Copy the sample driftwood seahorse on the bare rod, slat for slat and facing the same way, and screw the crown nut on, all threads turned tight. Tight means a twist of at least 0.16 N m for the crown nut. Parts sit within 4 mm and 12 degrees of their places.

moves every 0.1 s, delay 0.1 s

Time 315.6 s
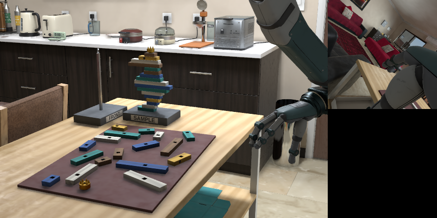C516 R563590481459588476419453466096t515488623i521606624m504606625e550494480

hold
Rm500498500
Ri498500500m500481499
Ri496500500m500456485
Ri495500500m501445462
Rm502459456
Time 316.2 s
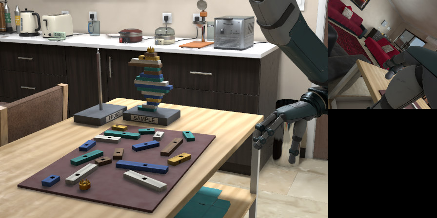C516 R563590481459588476419453466086t515488623i518605624m504572617e550494480

Ri498500500m502482469
Rm501496487
Rm500499494
Rt500501500i499499500m500500495
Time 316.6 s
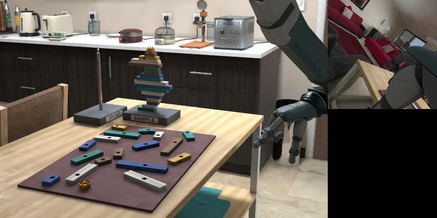C516 R563590481459588476419453466071t515488623i516605624m506544579e550494480

R487492504502504496500t500511501i499489501
R467478512505509490500t500514501
R457469521506513486500t500515501i500486501
R458467528506514484500t500513500i501487500
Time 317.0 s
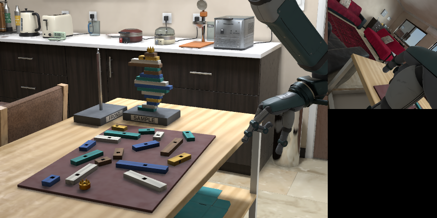C516 R552582486468594486410465473052t515501624i515593625m506544574e545471488

R463467533505514485500t500513500i501487500
R466466538504514485500t500513500i500488500
R471467542503514485500t500502500i500498500
R476468546502514486500t500508499i500492499m500500499
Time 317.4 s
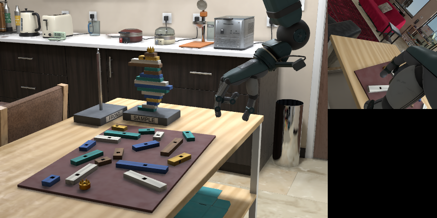C516 R539570499485599495402485490032t515515624i515579625m506544574e548442503

R481468549502514487500t500502500i500496500m500499500
R485467551501514488500t500503500
R491468552500514489500t500502500i500497500
R495468553500514490500t501513498i501487498m500500498
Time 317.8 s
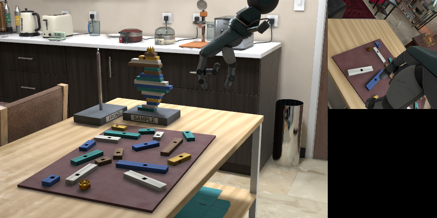C516 R532554522505600497401506514026t515518624i515574625m506543574e567412522

R500469553499514491500t500499500i499500500m500501500
R505469554499514491500t500506499i500496499m500501499
R509469553499514492500t499495501i499507501m500500501
R513469553499514494500i500504501m500500501
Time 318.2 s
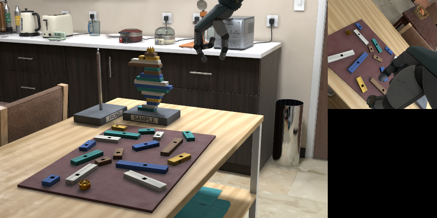C516 R534540544517598493408519534018t515523624i515570625m506544573e584402530

R516471549499513496500
R517475542499512497500
R515480534499510497500
R513484527500507498500
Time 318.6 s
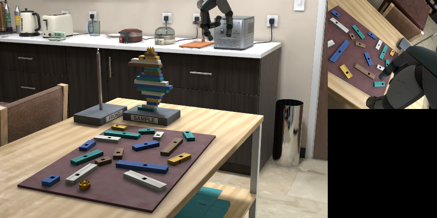C516 R540529560520597487417524550024t515520624i515574626m506544574e596396532

R509490519501504499500
hold
hold
R500501501500500500500
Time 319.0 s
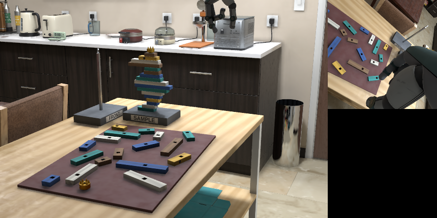C516 R542526565520597487418524553024t515520624i515574626m506544574e599395533

hold
B500500498
B500500492
B500500484
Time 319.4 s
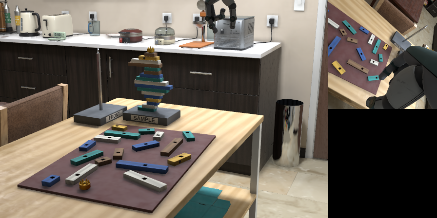C516 R543526565520597487419524553024t515520624i515574626m506544574e599395533

R500500501 B500500475
B500500467
B500500460
B500500454
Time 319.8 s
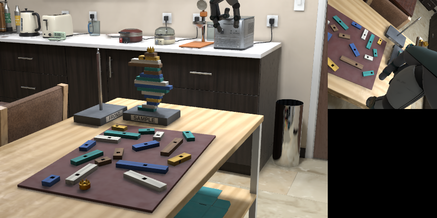C516 R548526575519597485424524561024t515520624i515574626m506544574e601395537

B500500447
R501500501 B500500441
B500500436
B500500431
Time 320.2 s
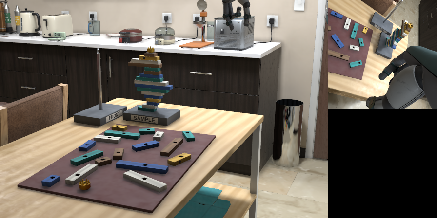C516 R561526590516597482436524573024t515520624i515574626m506544574e606395544

B500500427
B500500423
B500500421
B500500419
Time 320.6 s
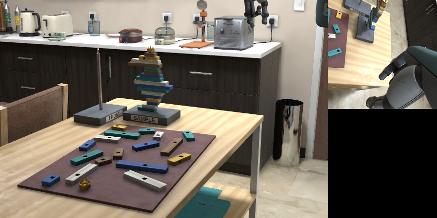C516 R581526606511597479455524586024t515520624i515574626m506544574e614395551

B500500418
B500500417
B500500417
B500500419
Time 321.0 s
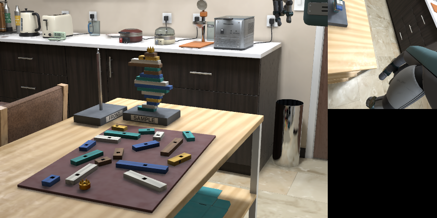C516 R606526618506597476478524594024t515520624i515574626m506544574e624395556

B500500421
B500500424
B500500428
B500500432
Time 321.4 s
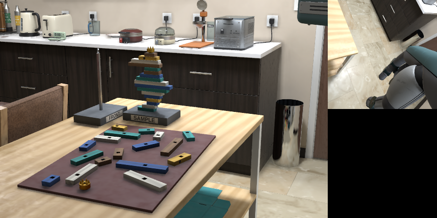C516 R628526623501597476498524597024t515520624i515574626m506544574e632395558

B500500437
B500500443
B500500450
R500500500 B500500456
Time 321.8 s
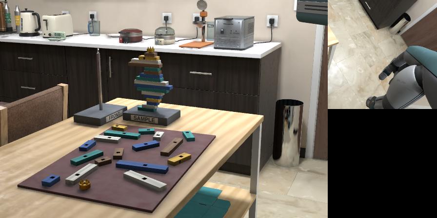C516 R651526623496597476518524595024t515520624i515574626m506544574e643395559

B500500463
B500500470
R500500500 B500500478
B500500486
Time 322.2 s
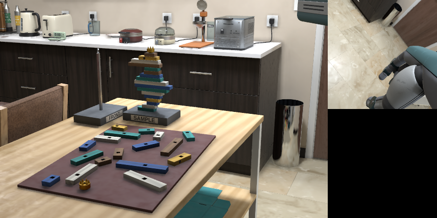C516 R661526622493597477527524593024t515520624i515574626m506544574e647395558

R499500500
B507500499
B520500501
B535500501
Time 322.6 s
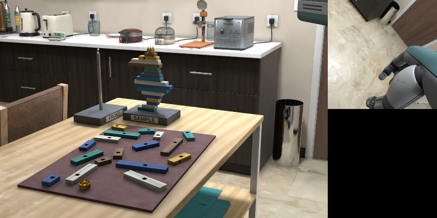C516 R662526624493597477527524593024t515519624i515574626m506544574e647395562

B546500501
B554500500
B557500500
B556500501
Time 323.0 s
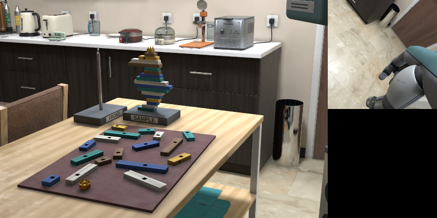C516 R659526647493597477527524593024t515519624i515574626m506544574e645395584

B550500501
B540500500
B527500500
B512500500
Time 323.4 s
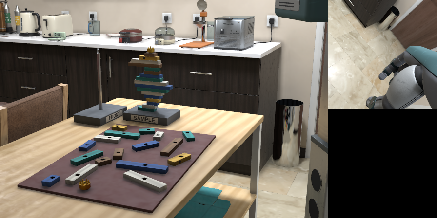C516 R658527665493597476527524593024t515519624i515574626m506544574e643395599

B503500504
B500500512
B502500523
B503500532
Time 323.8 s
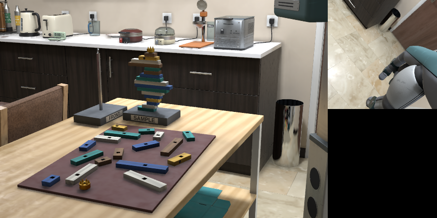C516 R654526667494597477524524594024t515519624i515574626m506544574e641395603

B504500541
B505500549
R499499499 B506500556
B506500563
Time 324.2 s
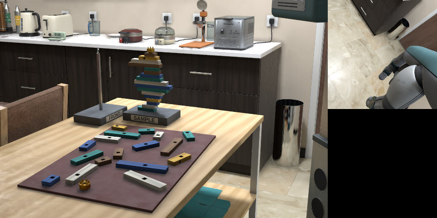C516 R637526670497597476510524597024t515519624i515574626m506544574e634395606

B507501569
B508501573
B508501576
B508501579
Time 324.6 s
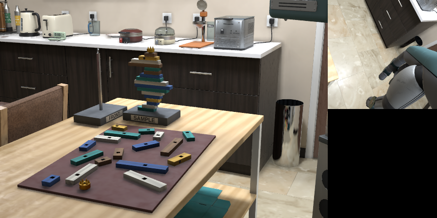C516 R611526671503597476489524596024t515519624i515574626m506544574e623395607

B508501580
B508501580
B508501579
B508501577
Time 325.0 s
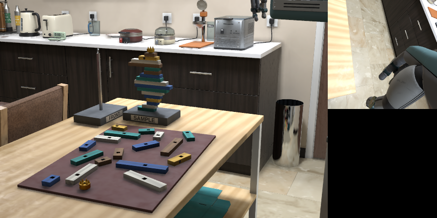C516 R584526666509597477466524591024t515519624i515574626m506544574e610395606

B507501573
B507501568
B507501563
B506501556
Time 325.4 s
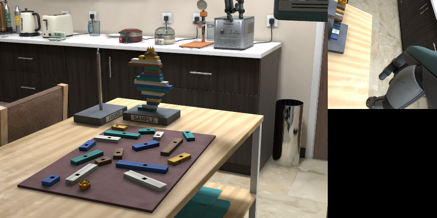C516 R564526657513597479449524583024t515519624i515574626m506544574e602395604

B505501549
B504501541
R501500500 B503500532
B502500523
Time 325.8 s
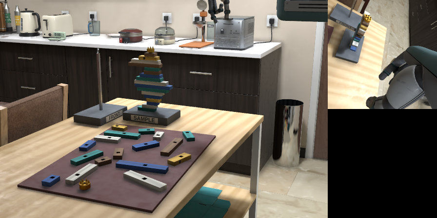C516 R550526648515597481438524575024t515519624i515574626m506544574e595395600

B501500514
hold
hold
hold
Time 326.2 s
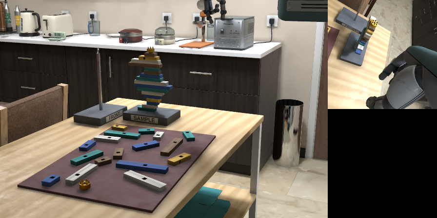C516 R547526645516597482435524572024t515519624i515574626m506544574e593395599

hold
R474495504502494501500t501493500i500507500
R449490507504487501500t501481500i500519500
R439489507507483502500t500471499i500529498
R438489506510481504500t500476499i500523498
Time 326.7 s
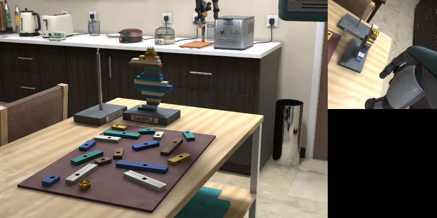C516 R537524647517598486429522567035t515512625i515582626m506544574e589397600

R440488505513479505500t500486498i500513498
R440488504515478506500
R439489504518478508500
R439489504520478508500
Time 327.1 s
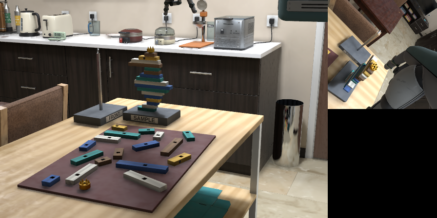C516 R511519651512599509410507544071t515489623i515606624m506544574e580401601

R440489504521479508500
R440490504521480508500
R440491505521482508500
R440491505520484508500
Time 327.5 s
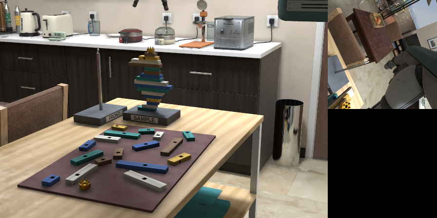C516 R481514655491590542401486509071t515488623i515606624m506544574e567408602

R440490506519486507500
R442490506516489506500
R446491506512492505500
R452492505509494504500
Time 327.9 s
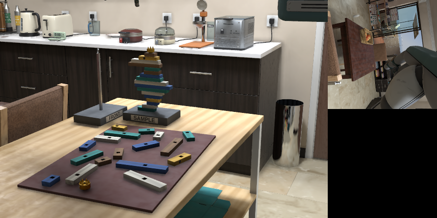C516 R455509658474576559403478486071t515488623i515606624m506544574e556419604

R462493504505496503500
R472494503503498502500
R485496501
R495498500
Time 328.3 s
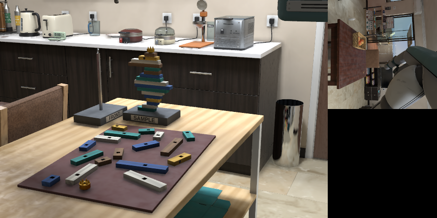C516 R441507660469572563405477480071t515488623i515606624m506544574e551425605

R499499499
R500500499500500500500
hold
hold
R500501500
